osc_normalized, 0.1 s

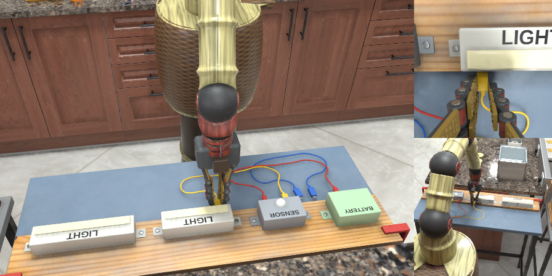R 647 -70 48, 0 1 -100, 4 -100 -1, 13. Base. Camera 1277 -179 777, -75 10 -65, 14 99 0

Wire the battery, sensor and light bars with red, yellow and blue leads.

[0.018, 0.004, 0.001, 0.000, 0.000, 0.000, 1.00, 0.000, 0.000, 0.000]
